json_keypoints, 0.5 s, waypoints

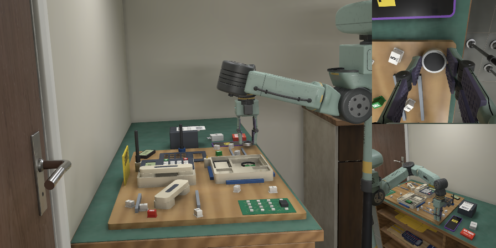R 491 -334 48, 0 0 -100, -100 0 0, 38. Base. Camera 745 1412 436, -1 -98 -18, -100 2 -5
{"arm": {"points": [490.9, -333.7, 167.8, 519.9, -333.7, 47.8, 462.2, -333.6, 47.8]}, "base": [0.0, 0.0, 0.000]}

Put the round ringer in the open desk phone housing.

{"arm": {"points": [505.6, -228.5, 205.6, 531.6, -229.0, 85.6, 479.5, -228.6, 85.7]}, "base": [0.2, -0.4, 0.000]}
